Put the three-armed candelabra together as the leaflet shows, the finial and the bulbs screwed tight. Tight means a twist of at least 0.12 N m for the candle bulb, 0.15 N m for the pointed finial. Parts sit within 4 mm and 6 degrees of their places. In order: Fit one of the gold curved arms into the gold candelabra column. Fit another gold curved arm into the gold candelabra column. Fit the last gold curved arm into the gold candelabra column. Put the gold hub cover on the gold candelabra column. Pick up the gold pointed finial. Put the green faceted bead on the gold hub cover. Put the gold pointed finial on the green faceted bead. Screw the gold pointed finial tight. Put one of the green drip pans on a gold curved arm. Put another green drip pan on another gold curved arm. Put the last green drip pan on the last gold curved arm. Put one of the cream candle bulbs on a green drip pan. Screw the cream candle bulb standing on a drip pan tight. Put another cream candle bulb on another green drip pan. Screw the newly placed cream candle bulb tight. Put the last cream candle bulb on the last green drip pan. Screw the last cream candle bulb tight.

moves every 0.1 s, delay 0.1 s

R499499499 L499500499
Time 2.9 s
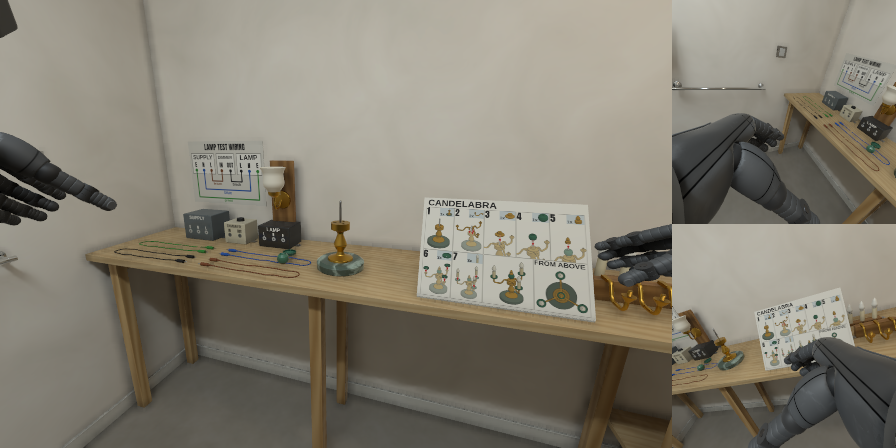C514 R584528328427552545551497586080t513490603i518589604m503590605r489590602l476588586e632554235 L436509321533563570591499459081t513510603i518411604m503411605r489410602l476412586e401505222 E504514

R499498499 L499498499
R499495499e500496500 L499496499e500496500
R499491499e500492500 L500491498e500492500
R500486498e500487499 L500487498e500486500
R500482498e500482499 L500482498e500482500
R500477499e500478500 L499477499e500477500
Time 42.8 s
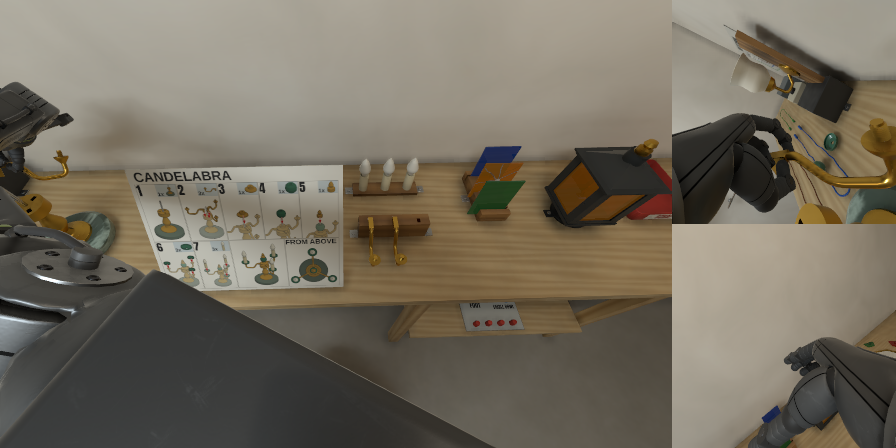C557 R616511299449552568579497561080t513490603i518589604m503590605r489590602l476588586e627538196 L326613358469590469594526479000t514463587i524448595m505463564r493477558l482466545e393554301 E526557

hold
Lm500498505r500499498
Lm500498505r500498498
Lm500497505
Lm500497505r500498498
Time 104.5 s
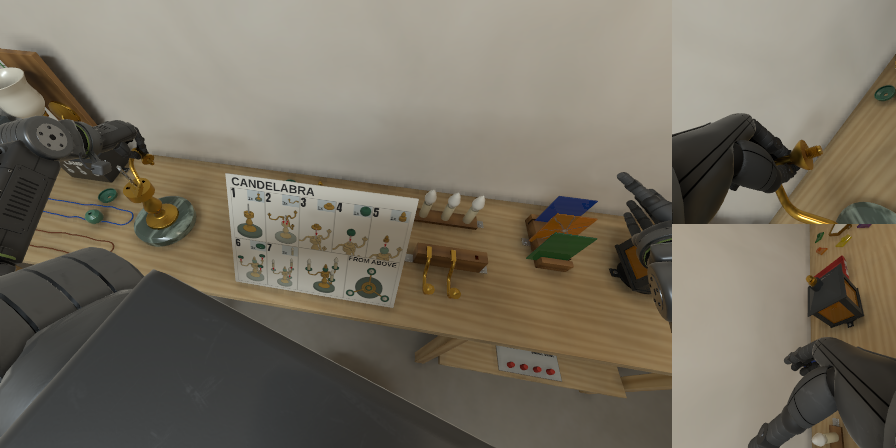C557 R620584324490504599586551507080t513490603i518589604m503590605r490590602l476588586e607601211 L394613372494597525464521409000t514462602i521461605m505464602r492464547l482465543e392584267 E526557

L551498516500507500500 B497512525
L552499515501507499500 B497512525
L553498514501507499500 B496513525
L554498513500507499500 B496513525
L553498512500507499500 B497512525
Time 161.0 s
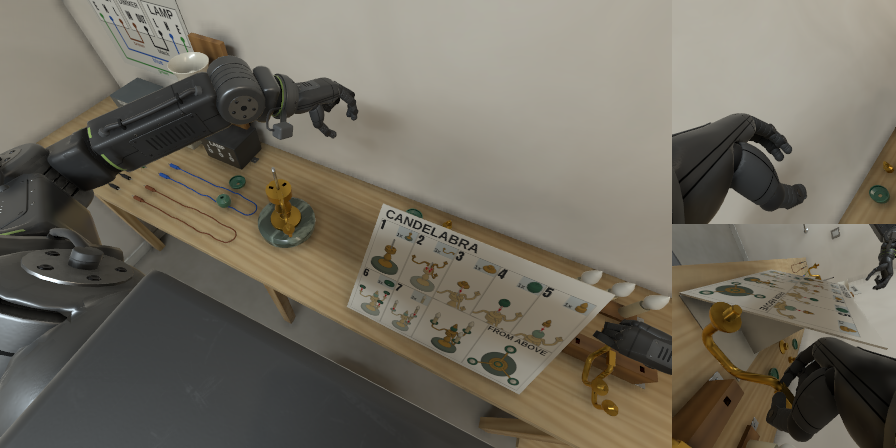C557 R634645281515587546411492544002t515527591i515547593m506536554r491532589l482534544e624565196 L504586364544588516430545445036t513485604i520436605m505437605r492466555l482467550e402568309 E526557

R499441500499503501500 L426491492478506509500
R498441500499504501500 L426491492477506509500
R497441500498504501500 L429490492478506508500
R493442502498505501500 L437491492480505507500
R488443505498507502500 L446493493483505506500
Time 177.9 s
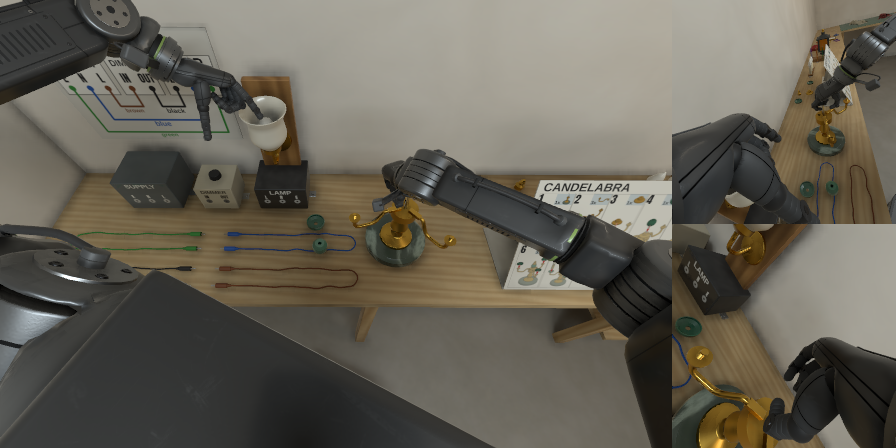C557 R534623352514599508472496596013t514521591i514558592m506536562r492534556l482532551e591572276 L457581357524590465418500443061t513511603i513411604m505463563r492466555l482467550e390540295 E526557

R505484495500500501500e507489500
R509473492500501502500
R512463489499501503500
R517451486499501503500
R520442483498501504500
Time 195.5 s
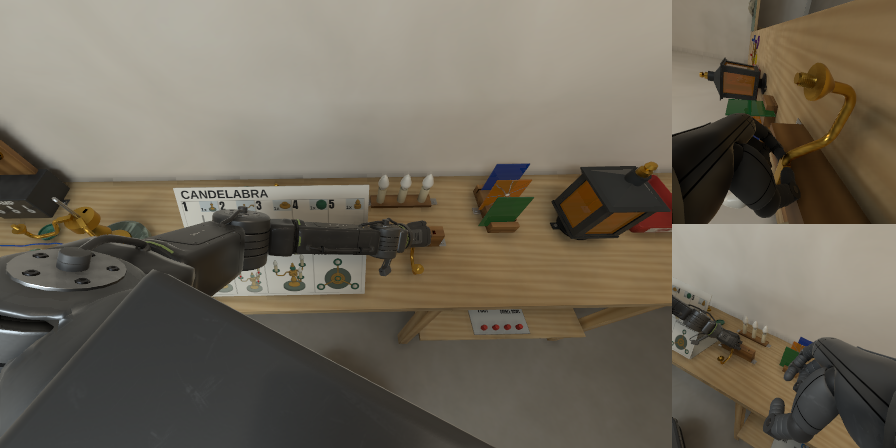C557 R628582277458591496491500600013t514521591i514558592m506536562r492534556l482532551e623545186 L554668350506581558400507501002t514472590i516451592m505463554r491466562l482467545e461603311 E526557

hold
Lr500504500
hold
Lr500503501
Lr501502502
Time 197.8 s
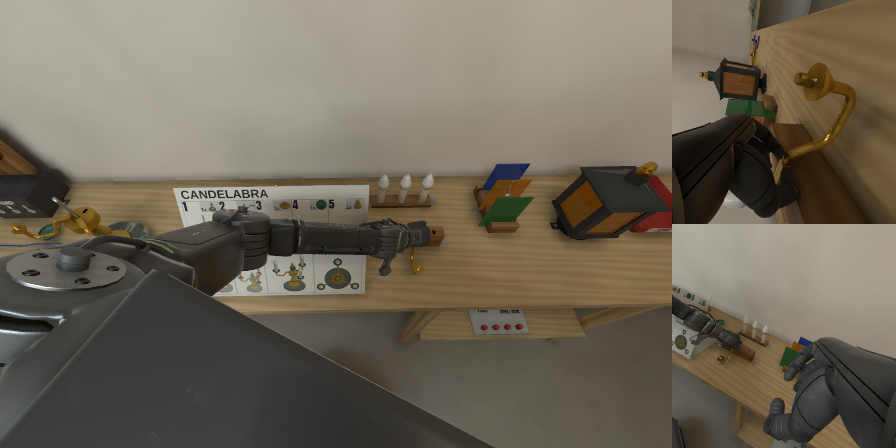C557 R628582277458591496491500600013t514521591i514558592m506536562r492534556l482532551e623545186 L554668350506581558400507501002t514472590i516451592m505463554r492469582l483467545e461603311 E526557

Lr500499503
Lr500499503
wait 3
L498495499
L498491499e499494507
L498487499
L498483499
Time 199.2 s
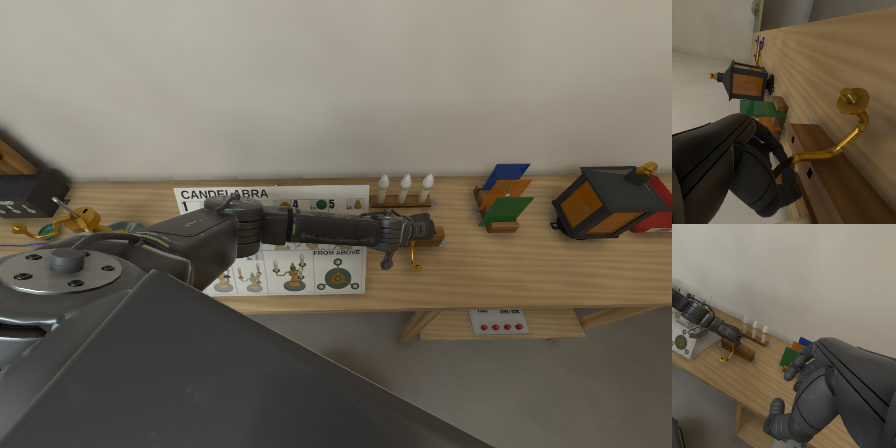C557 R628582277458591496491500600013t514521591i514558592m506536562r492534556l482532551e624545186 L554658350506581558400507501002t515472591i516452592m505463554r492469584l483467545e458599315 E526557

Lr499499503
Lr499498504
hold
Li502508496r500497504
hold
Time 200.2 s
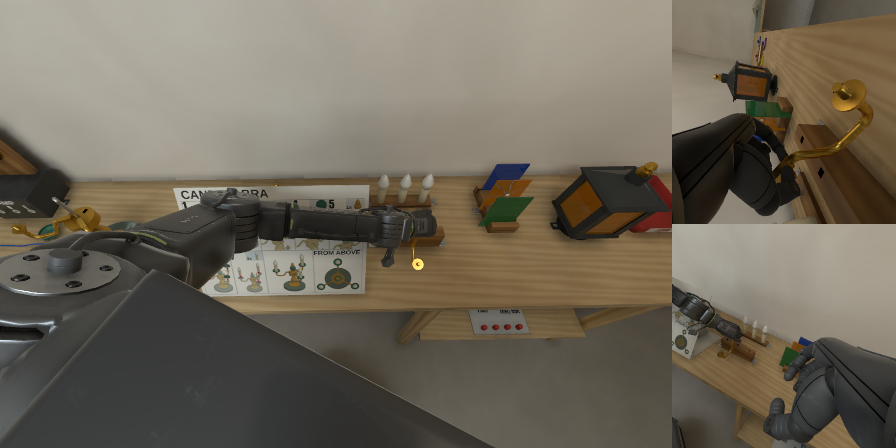C557 R628582277458591496491500600013t514521591i514558592m506536562r492534556l482532551e623545186 L554655350506581558400507501001t515470590i516450593m505463554r491464591l483467545e457598317 E526557

Lt502490494r501497503
hold
hold
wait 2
L499501499499499501500
L499502499499497502500
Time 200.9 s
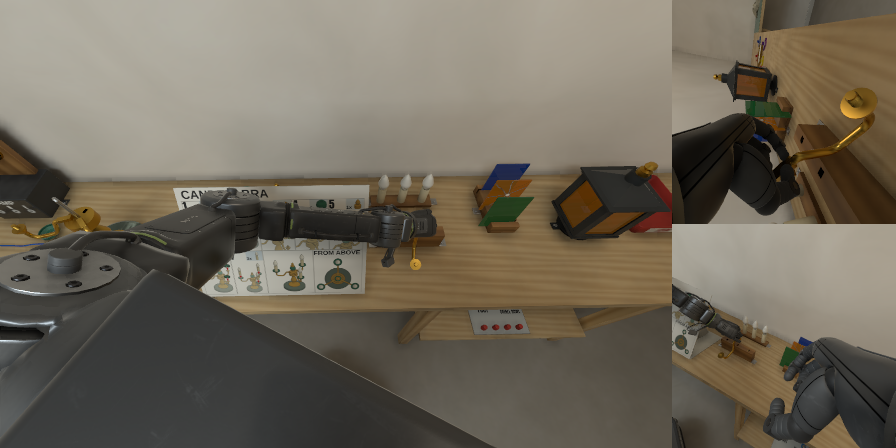C557 R628582277458591496491500600013t514521591i514558592m506536562r492534556l482532551e623545186 L554655350506581558400507501000t515469590i517449594m505464554r492462593l483467545e457598317 E526557

L499505499498495503500
L498507499498493503500
L498509499497492504500
L498510498497491504500
L499509498497492504500
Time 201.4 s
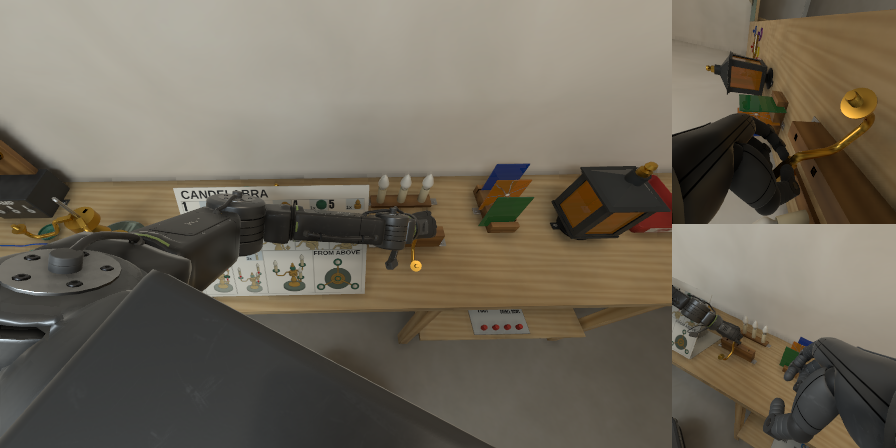C557 R628582277458591496491500600013t514521591i514558592m506536562r492534556l482532551e623545186 L554658350499583557400503494000t515469590i517449594m505464554r492462593l483467545e460599316 E526557

L499509498497494503500
L499508498497496502500
L498508499496498501500
L499507499496499500500
L499505499496500500500
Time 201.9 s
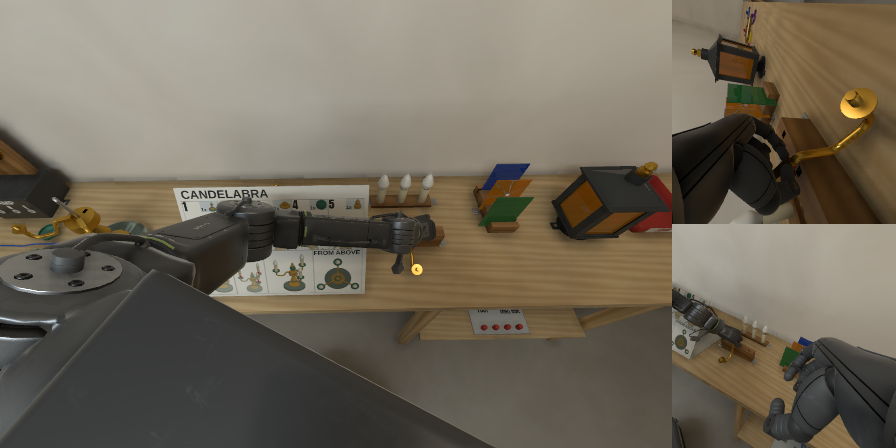C557 R628582277458591496491500600013t514521591i514558592m506536562r492534556l482532551e623545186 L553662350491584553401499486000t515469590i517449594m505464554r492462593l483467545e463600314 E526557

L499503499
hold
hold
hold
L498499500498500500500
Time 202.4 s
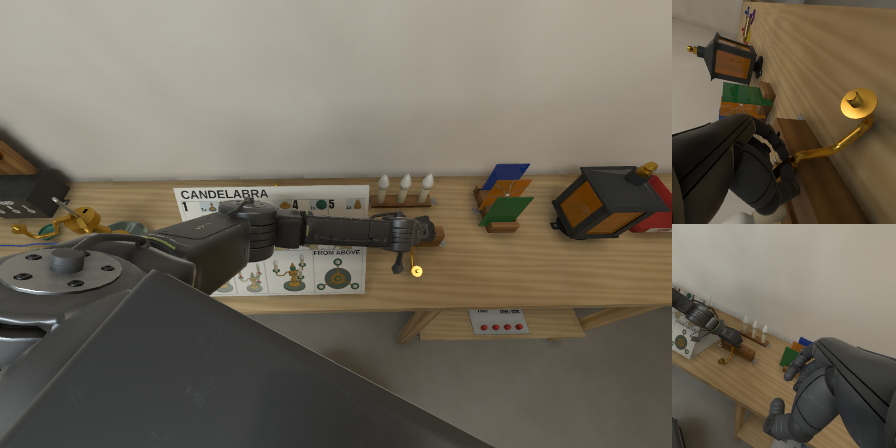C557 R628582277458591496491500600013t514521591i514558592m506536562r492534556l482532551e623545186 L553664349491586550401498486000t516469590i517449594m505464554r492462593l483467545e464600314 E526557

L498499500496500500500
L498499500494500500500
L499499501493500500500
L499499501491500500500
L499499501489500500500
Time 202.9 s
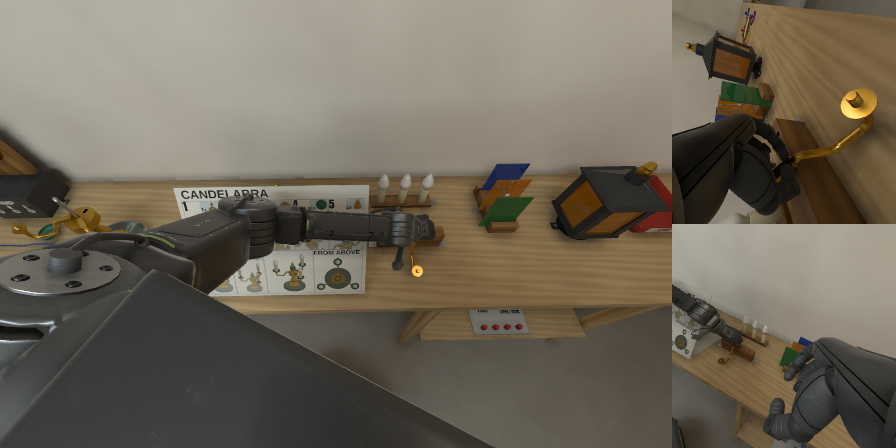C557 R628582277458591496491500600013t514521591i514558592m506536562r492534556l482532551e623545187 L553664349491589544401497486000t516469590i517449594m505464554r492462593l483467545e464599315 E526557

L499499502488500500500
L499499502488500500500
L499500502488500500500
L499500502488500500500
L499500501489500500500
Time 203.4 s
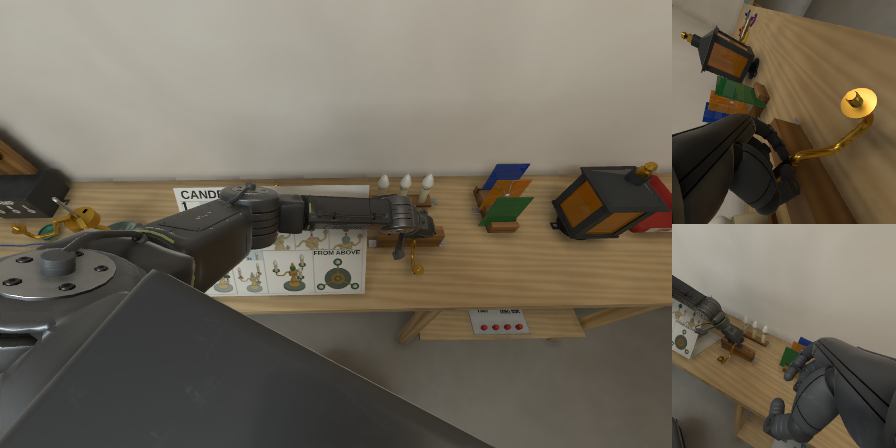C557 R628582277458591496491500600013t514521591i514558592m506536562r492534556l482532551e623545186 L553664350491595529401494487000t516469590i517449594m505464554r492462593l483467545e466596318 E526557

L499500501490500500500
L499501501492500499500
L498503501494500499500
L499503500496500499500
L499504500497499500500
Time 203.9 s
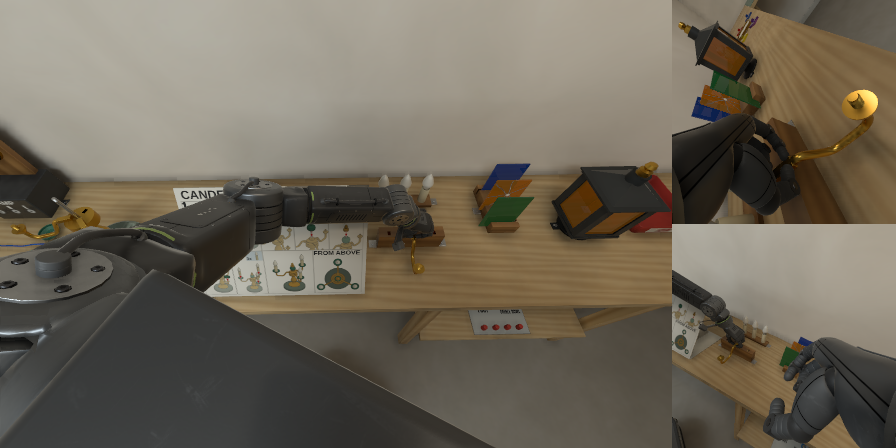C557 R628582277458591496491500600013t514521591i514558592m506536562r492534556l482532551e623545186 L553665350491598518401493488000t516469590i517449594m505464554r492463593l483467545e468594319 E526557

L499502500498500500500
hold
L498500499499500500500
hold
hold
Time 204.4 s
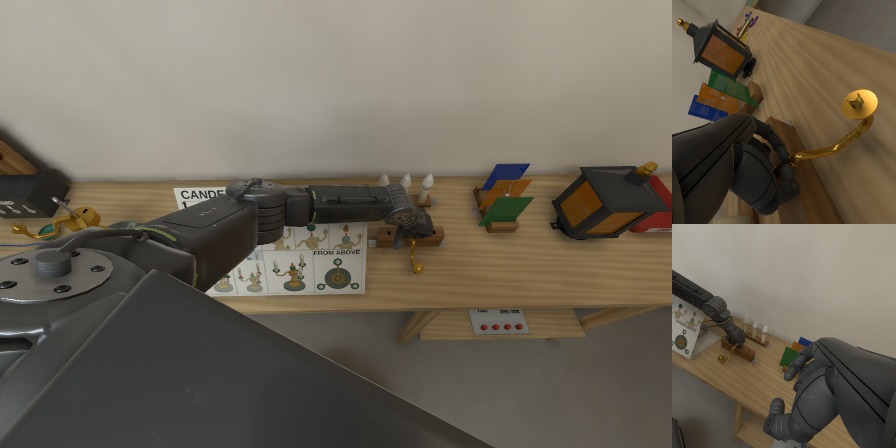C557 R628582277458591496491500600013t514521591i514558592m506536562r492534556l482532551e623545186 L553666350491598516401493487000t516469590i517449594m505464554r492463593l483467545e469594319 E526557

Lt501493496i500507496r500501500
Lt500498499i500502499
Lt500501500i500499500r500499500
Li500498500r500499500
Lt500502500i500498500
L499500500t500503500i500498500
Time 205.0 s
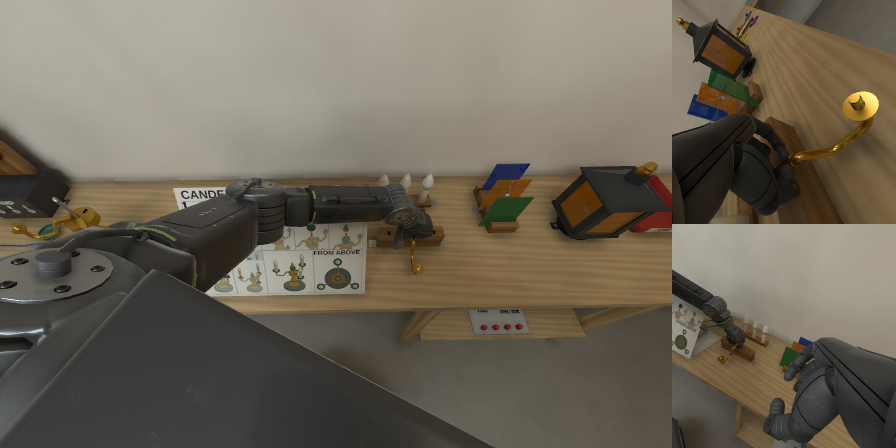C557 R628582277458591496491500600013t514521591i514558592m506536562r492534556l482532551e623545186 L553666350491598515401493487001t516470590i517448594m505464554r492463592l483467545e469594319 E526557

Lt499507501i499495499m500500502r499505489l500500501
Lt499508502i498494498r499505475l500500503
Lt499506501i498496498m500500505r500502472l500500504
Li498498499
Li499500499m500500505r501499490l500500502
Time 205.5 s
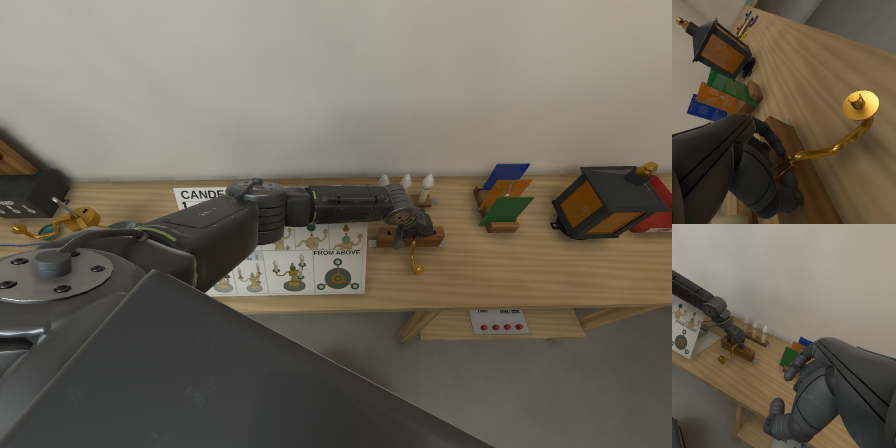C557 R628582277458591496491500600013t514521591i514558592m506536562r492534556l482532551e623545186 L553667350491598515401493487013t515478591i516442593m505464556r491468569l483467548e469594319 E526557

L499499499502501499500m500500504r500500497
L499498499504501499500r500500498
L499498498507502498500r500500498
L499498498510503498500
L498498498513504497500e492504499
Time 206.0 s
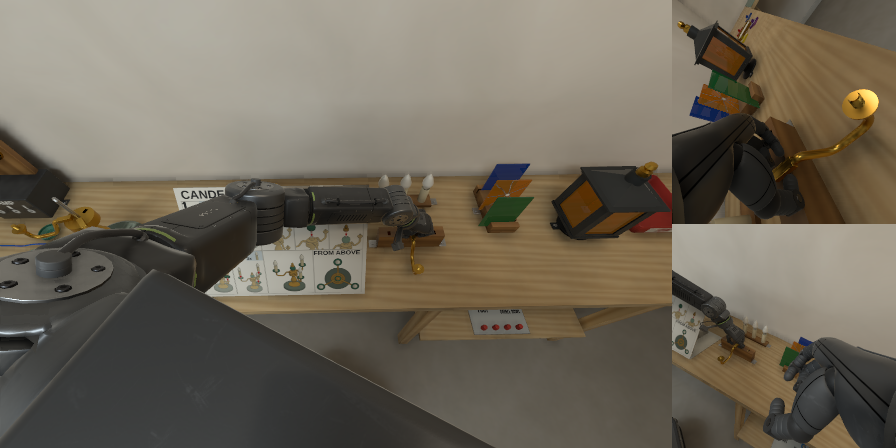C557 R628582277458591496491500600013t514521591i514558592m506536562r492534556l482532551e623545186 L554666350492598519401494488014t514479591i515442592m505464562r491466559l483467550e468594319 E526557

L499498497515505497500r500500498
L499498498516505496500
L499499497516505496500r500500498
L499501497516505496500
L499503498516505497500
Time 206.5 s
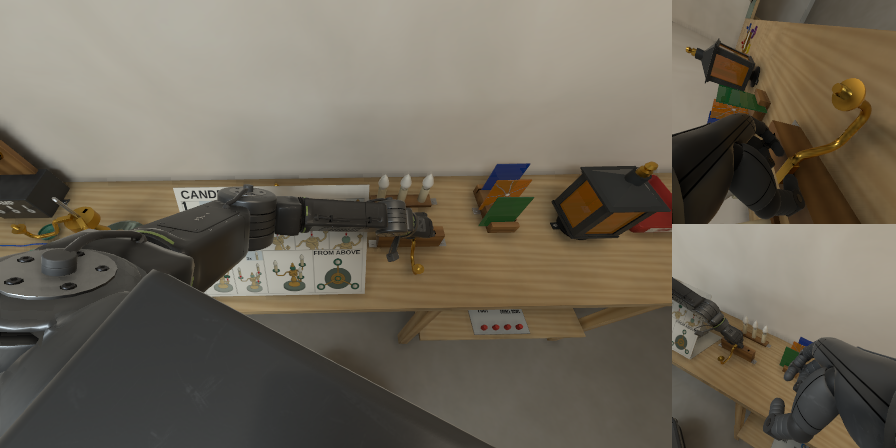C557 R628582277458591496491500600013t514521591i514558592m506536562r492534556l482532551e623545186 L554666350498592538400500494014t514479591i515442592m505464562r491467557l482467550e464597317 E526557

L498506498515504497500
L499506498513504497500
L499504499511503497500
L499503499508502498500
hold
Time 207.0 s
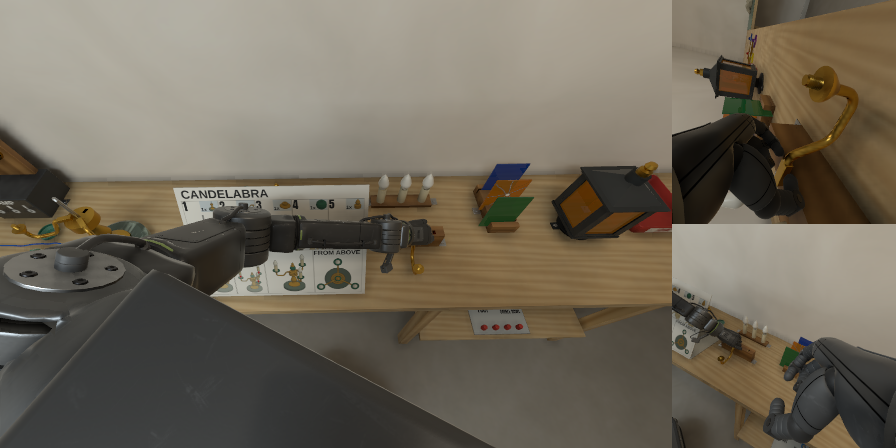C557 R628582277458591496491500600013t514521591i514558592m506536562r492534556l482532551e623545186 L554667350504583555400505500014t514479591i515442592m505464562r491467556l482467550e462603312 E526557

hold
hold
hold
L498500499t500497500i500503500
Lt500495500i500505500
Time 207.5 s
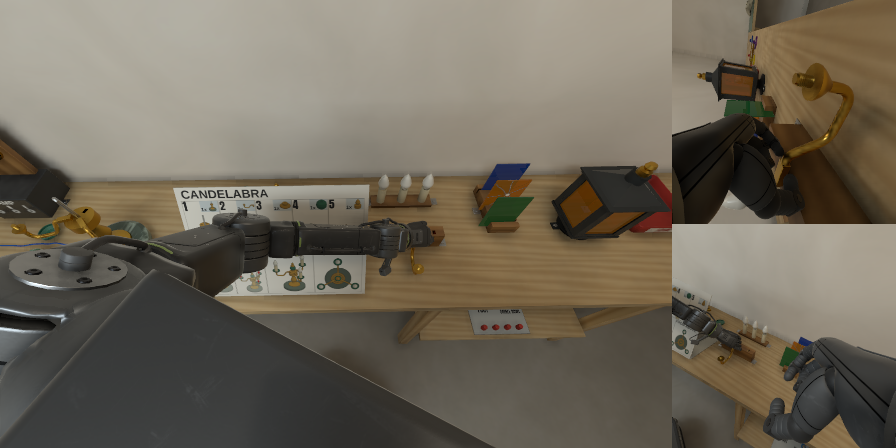C557 R628582277458591496491500600013t514521591i514558592m506536562r492534556l482532551e624545186 L554668350505581558400506501014t514479591i515442592m505464562r491467556l482467550e461604310 E526557

Li500505500
L499500500i500505500
Li500505500
Lt500499500i501505500
Lt500498500i501505500
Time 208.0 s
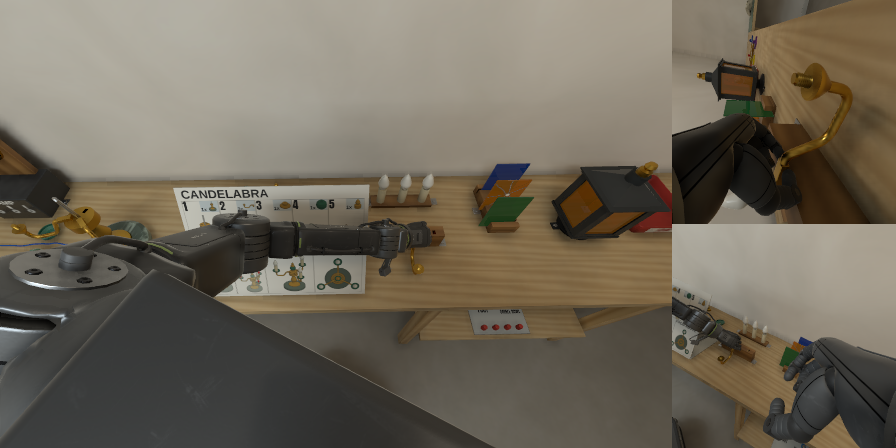C557 R628582277458591496491500600013t514521591i514558592m506536562r492534556l482532551e623545186 L554668350505581558400506501005t514474591i515450592m505464562r491467556l482467550e461604310 E526557

Lt500497500i500500499
Lt500496499i500499499
Lt501496497i501506497m500500499r500499499
Lt501492495i502512495m500500497r500500497l500500498
Lt502488493i503516492
Lm500500497
Lt501487493i503515491m500500497r500500497l501500498
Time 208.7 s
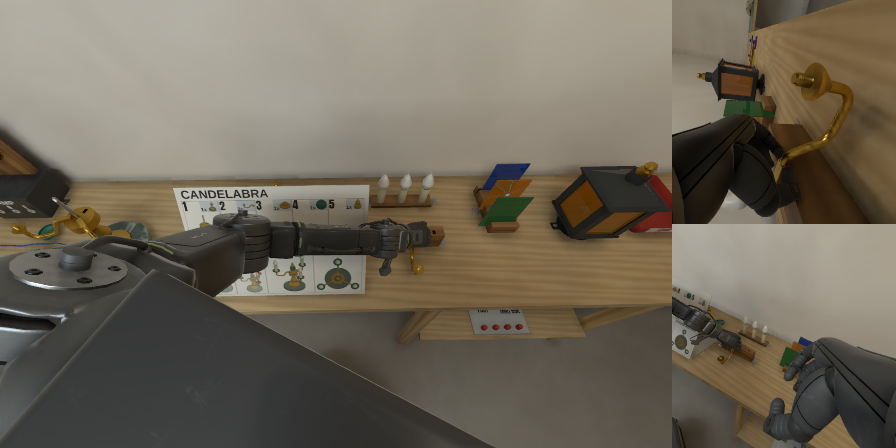C557 R628582277458591496491500600013t514521591i514558592m506536562r492534556l482532551e623545186 L554668350505581558400506501001t515471590i515452592m505464560r492467554l482467548e461604310 E526557

hold
Lm500500497l500500498
Lr500500498l500500498
hold
Lm500500498r500500505
hold
Lm500500499r499500505
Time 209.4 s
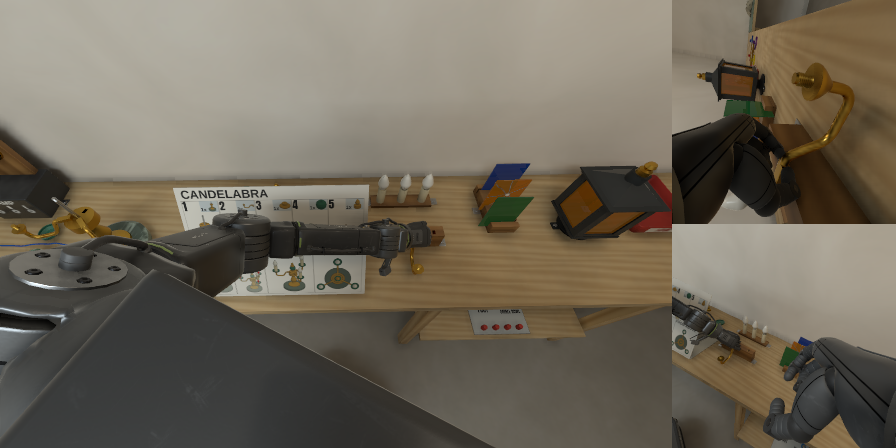C557 R628582277458591496491500600013t514521591i514558592m506536562r492534556l482532551e623545186 L554668350505581558400506501001t515471590i516452592m505464555r492467551l482467545e461604310 E526557

Lr499499506
Lr499499506
Lr500499506
Lr500498506
Lr500498506
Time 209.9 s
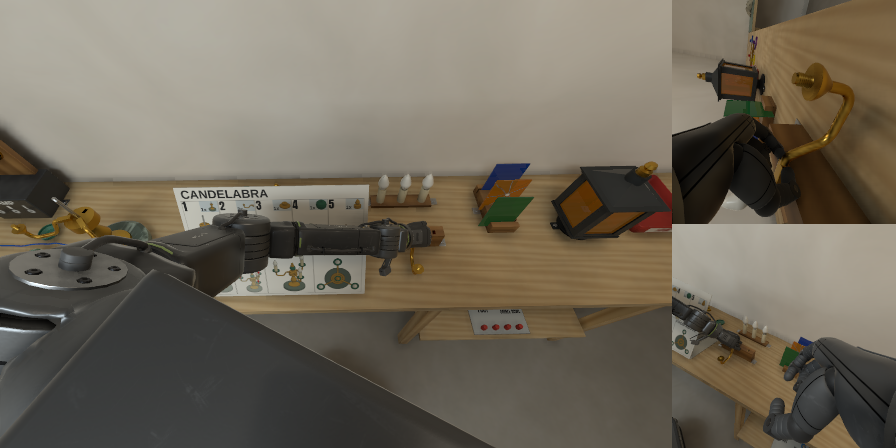C557 R628582277458591496491500600013t514521591i514558592m506536562r492534556l482532551e623545186 L554668350505581558400506501001t515471590i516452592m505464554r491466561l482467545e461604310 E526557

hold
hold
Lr501503501
Lr500497506
hold
Lr499496506
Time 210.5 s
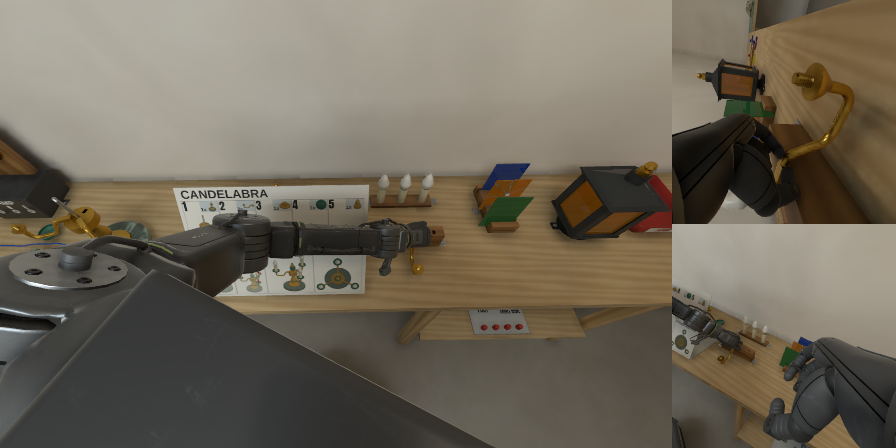C557 R628582277458591496491500600013t514521591i514558592m506536562r492534556l482532551e623545186 L554668350505581558400506501001t515471590i516452592m505464554r491466568l483467544e461604310 E526557

Lr499497505
hold
Lr500499504
hold
hold
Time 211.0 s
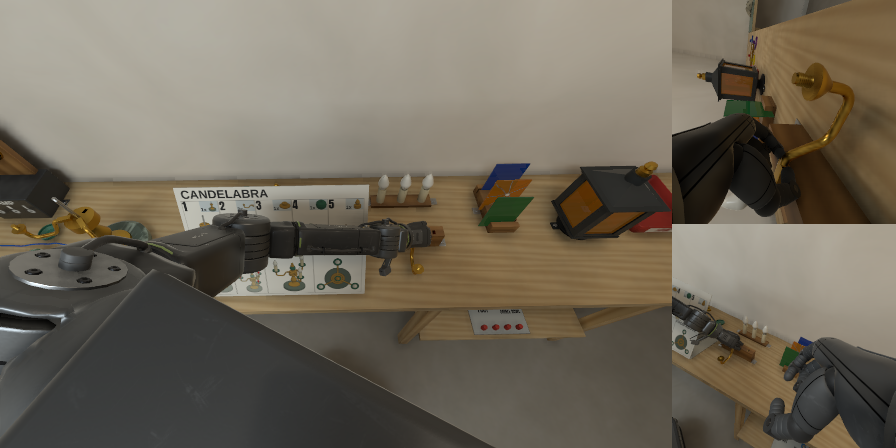C557 R628582277458591496491500600013t514521591i514558592m506536562r492534556l482532551e623545186 L554668350505581558400506501001t515471590i516452592m505464554r490461576l483467544e461604310 E526557

Lr501505500
hold
hold
Lr501504500
hold
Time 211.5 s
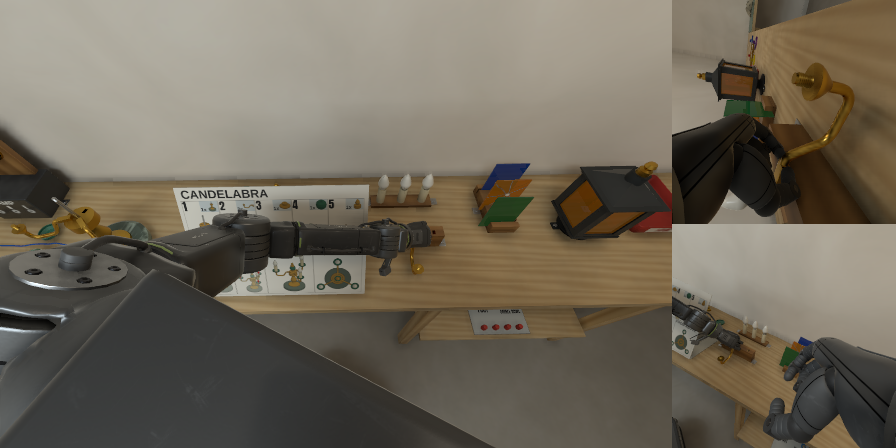C557 R628582277458591496491500600013t514521591i514558592m506536562r492534556l482532551e623545186 L554668350505581558400506501001t515471590i516452592m505464554r491465578l483467544e461604310 E526557

Lr500503501
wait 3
Lr500499503
hold
Lr500499503
Lr500500503
Lr500500503
Lr500500503
hold
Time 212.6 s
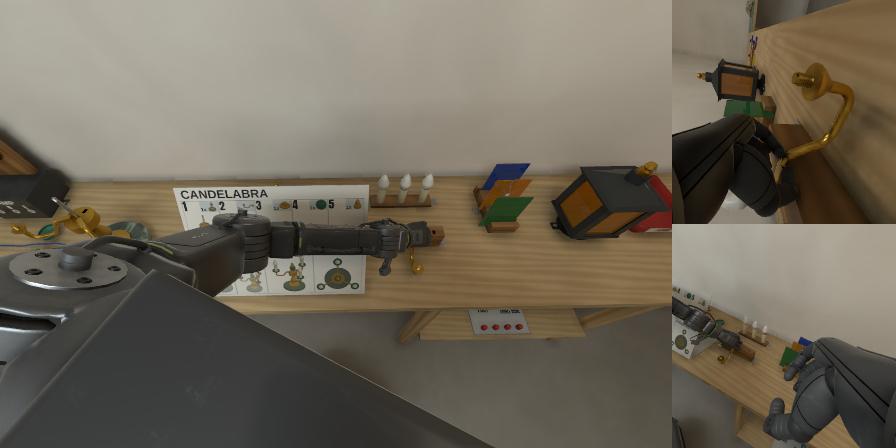C557 R628582277458591496491500600013t514521591i514558592m506536562r492534556l482532551e623545186 L554668350505581558400506501001t515471590i516452592m505464554r491468586l483467544e461604310 E526557

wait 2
Lr500498503
hold
Lr500498503
Lr499499503
Lr500499503
hold
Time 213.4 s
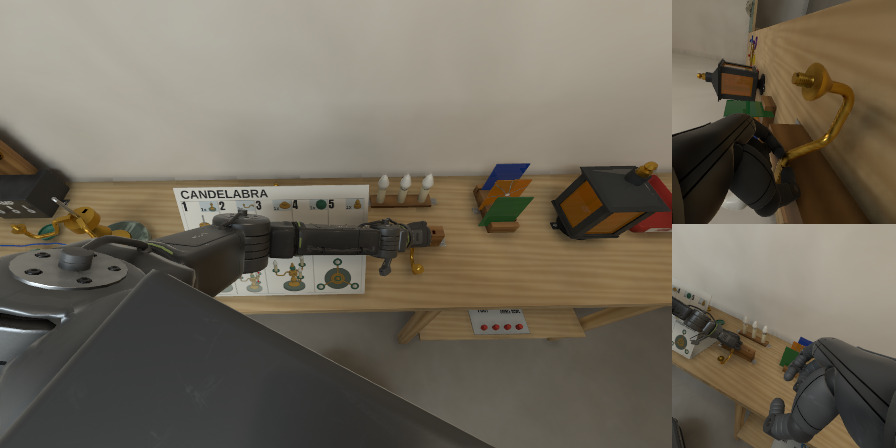C557 R628582277458591496491500600013t514521591i514558592m506536562r492534556l482532551e623545186 L554668350505581558400506501001t515471590i516452592m505464554r491466589l483467544e461604310 E526557

hold
hold
Lr500498503
hold
hold
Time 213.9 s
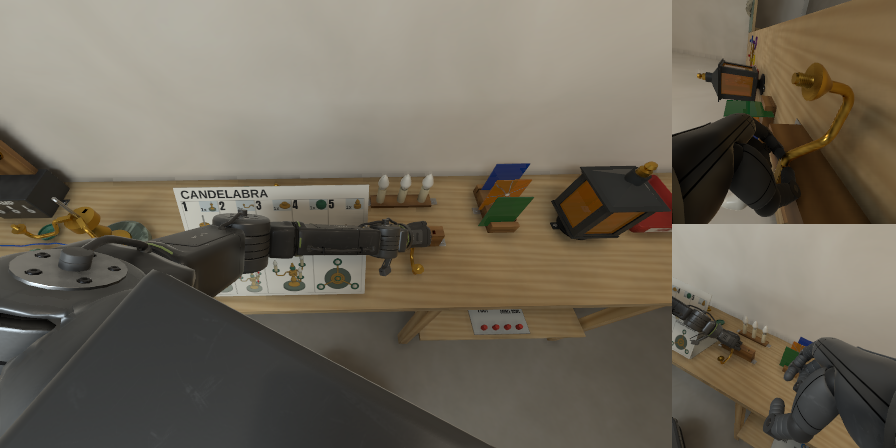C557 R628582277458591496491500600013t514521591i514558592m506536562r492534556l482532551e623545186 L554668350505581558400506501001t515471590i516452592m505464554r491465592l483467544e461604310 E526557

Lr499496504
Lr499495504
Li502509495r499494505
Lr500492505
Lr500492505
Lr500492505
hold
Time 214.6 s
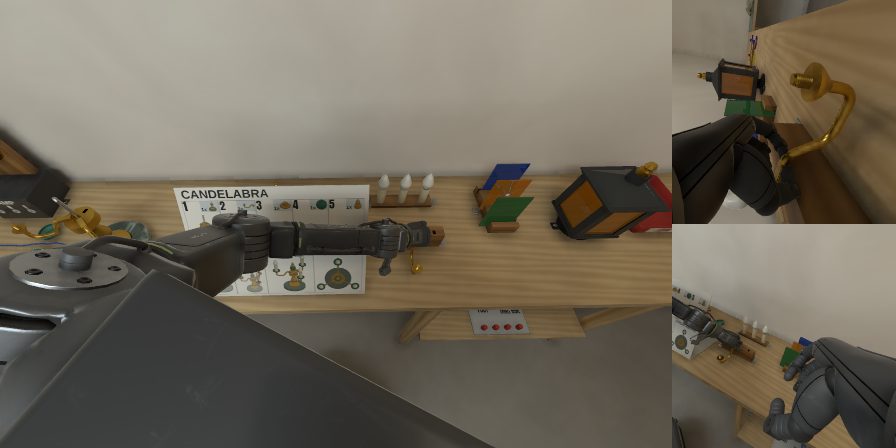C557 R628582277458591496491500600013t514521591i514558592m506536562r492534556l482532551e624545186 L554668351505581559400506501000t516470590i519452592m505464554r491463593l483467544e461604310 E526557

hold
L499500498500501500500
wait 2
L499496499498500500500
L499493498497500500500
L499488498497500500500
L499484498
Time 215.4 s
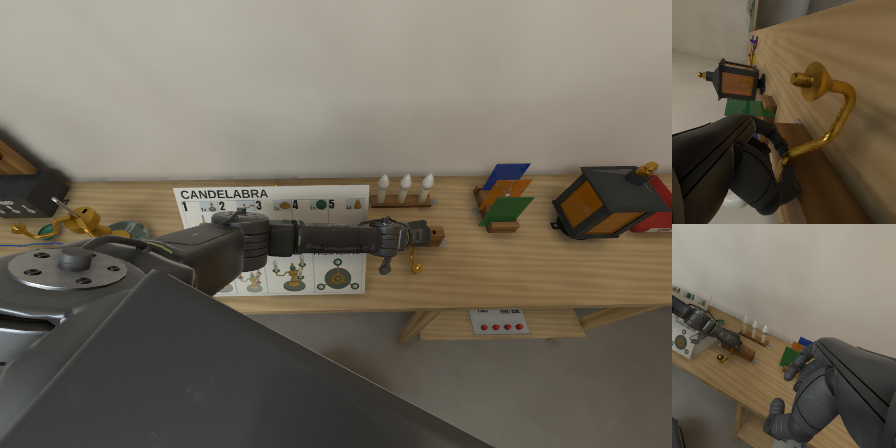C557 R628582277458591496491500600013t514521591i514558592m506536562r492534556l482532551e623545186 L554667350505582557400506501000t516470591i519452593m505464554r491461595l483467544e461604310 E526557

L499478498
L499474498499501500500
L499473498
L498476499
L499483500
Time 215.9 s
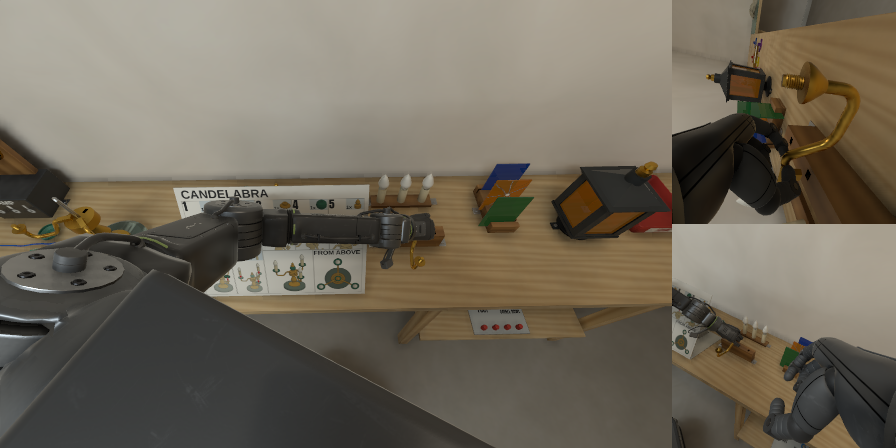C557 R628582277458591496491500600013t514521591i514558592m506536562r492534556l482532551e624544186 L554659350506582556400506502000t516470591i519451593m505464554r491458596l483467544e458601314 E526557

hold
hold
hold
hold
hold
Lr500508496
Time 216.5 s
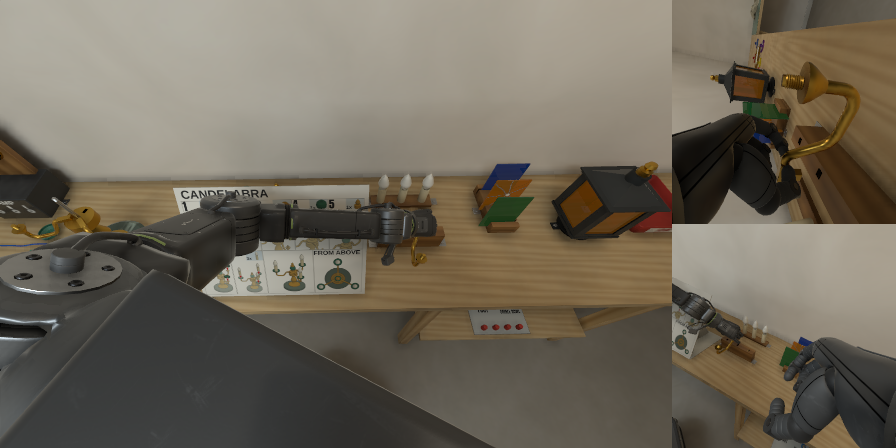C557 R628582277458591496491500600013t514521591i514558592m506536562r492534556l482532551e623545186 L554656350506583556400505502000t516470591i519451593m505464554r491458596l483467544e457599316 E526557

Lr500508495
Li499508496r501508494
Lr502507495
Lr501504498
Lt502491495i498509495r500500502
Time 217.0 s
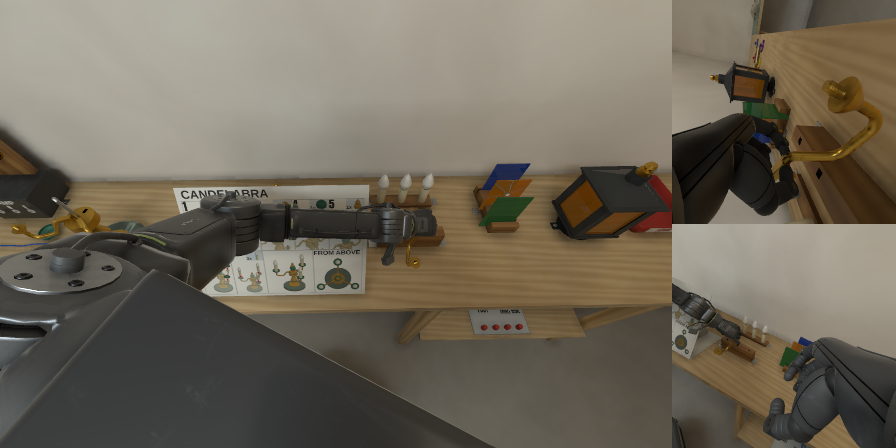C557 R628582277458591496491500600013t514521591i514558592m506536562r492534556l482532551e623545186 L554656350506583556400505502000t514469589i520451594m505464554r491467590l483467544e457599316 E526557

hold
hold
hold
L500499500499499499500
L502500500499499497500
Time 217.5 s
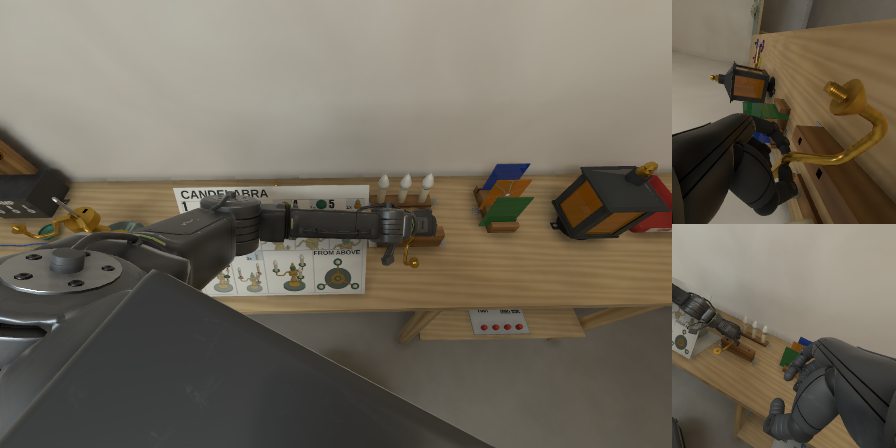C557 R628582277458591496491500600013t514521591i514558592m506536562r492534556l482532551e623545186 L554656350506583556400506502000t514468589i521451594m505464554r492469591l483467544e457599316 E526557

L505500500499498495500
L507501500499497493500
L510502499499497492500
L512502500499496490500
L513503500499496489500
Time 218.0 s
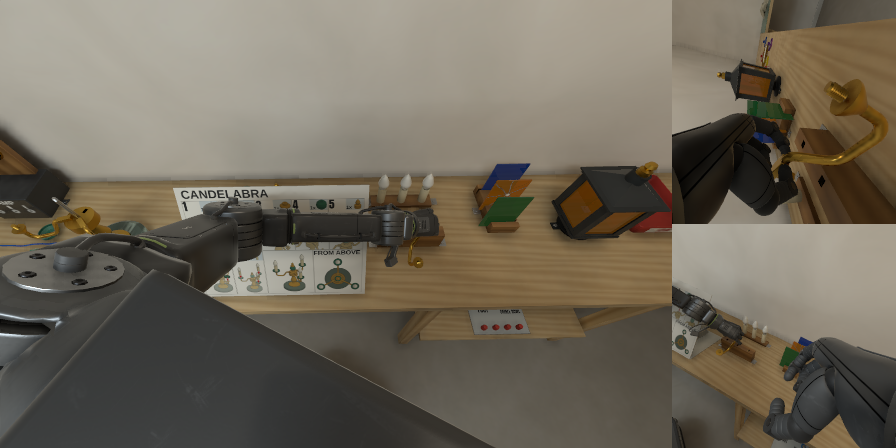C557 R628582277458591496491500600013t514521591i514558592m506536562r492534556l482532551e624545186 L557656350509583555401512499000t514468589i521451594m505464554r492469591l483467544e459601313 E526557

L513502500499496489500
L513503500499496489500
L513503500499495489500
L513503500499495488500
L512503499499495488500
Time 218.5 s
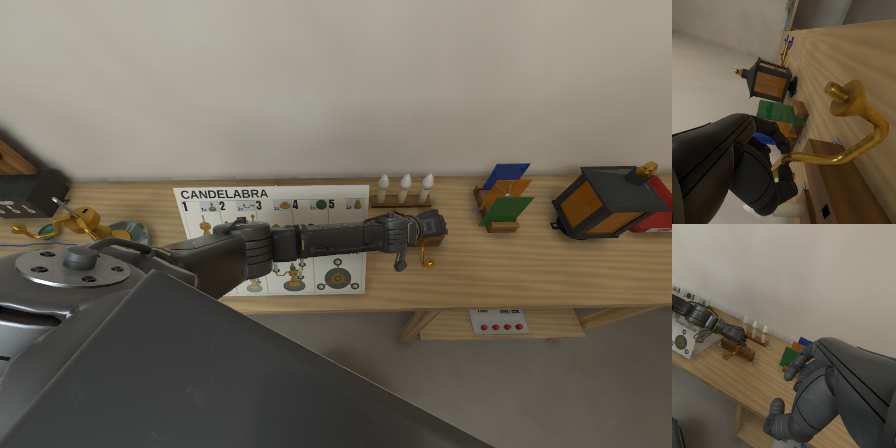C557 R628582277458591496491500600013t514521591i514558592m506536562r492534556l482532551e623545186 L562657351518582555403525494000t514468589i521451594m505464554r492468591l483467544e463607307 E526557

L511502500500496489500
L510503500500496491500
L508504500500497492500
L506506499499498494500
L504507499
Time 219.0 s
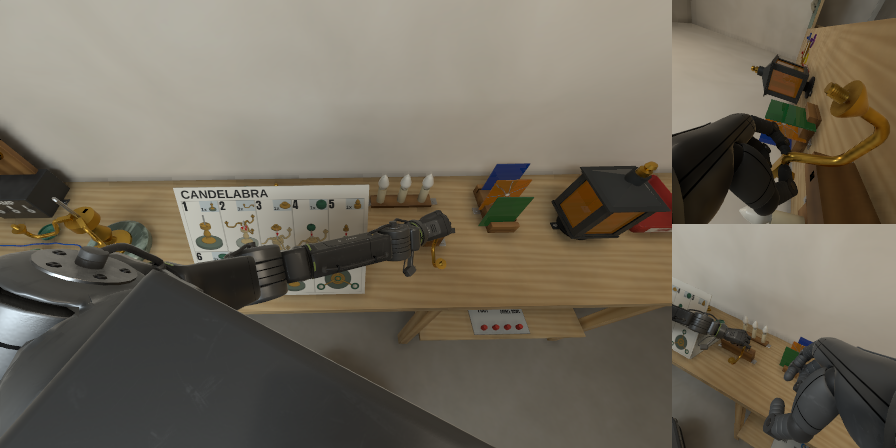C557 R628582277458591496491500600013t514521591i514558592m506536562r492534556l482532551e623545186 L568659351526579555409539488000t514468589i521451594m505464554r492468591l483467544e468612298 E526557

L501509499500499498500
L500507499
hold
hold
hold
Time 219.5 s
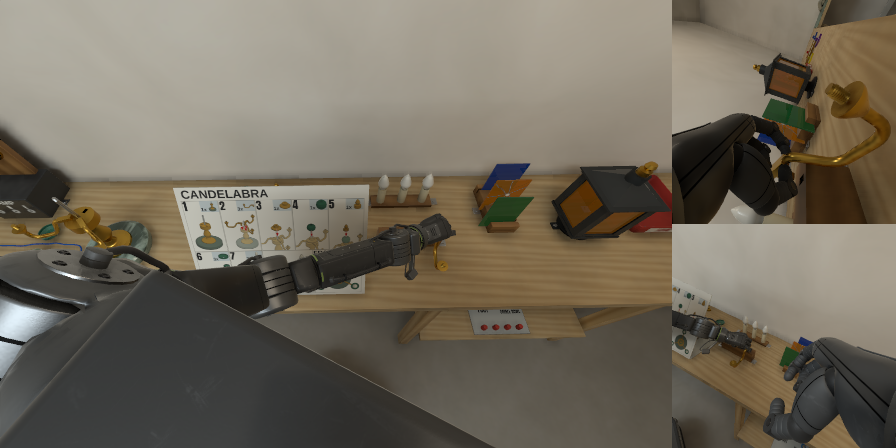C557 R628582277458591496491500600013t514521591i514558592m506536562r492534556l482532551e623545186 L570662351529578556411543486000t514468589i521451594m505464554r492468591l483467544e472614294 E526557

hold
L498492500499499499500
L498485500
L498478500498498498500e490496511
L497475501498497498500e489496511
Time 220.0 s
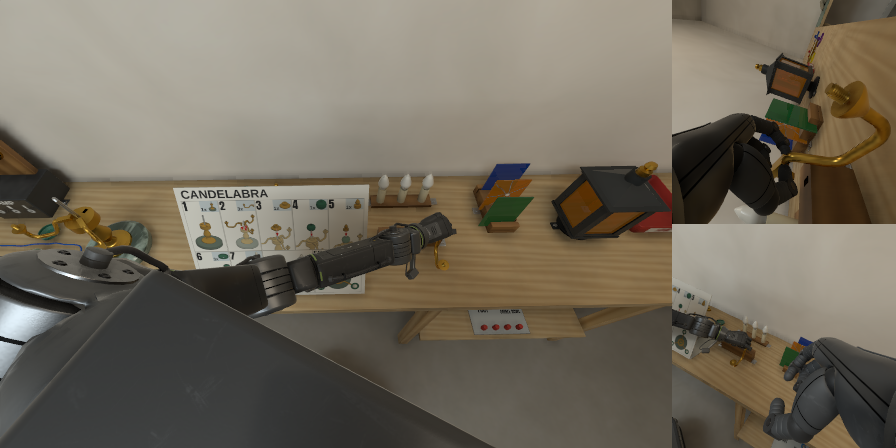C557 R628582277458591496491500600013t514521591i514558592m506536562r492534556l482532551e623545186 L569660351529578556411544485000t514468589i521451594m505464554r492468591l483467544e471614294 E526557

L495471502498495498500e489497510
L492468505499492498500e490498507
L488466509499489499500e491500504
L484464512499486500500e493501500
L480463515500483500500e495502499
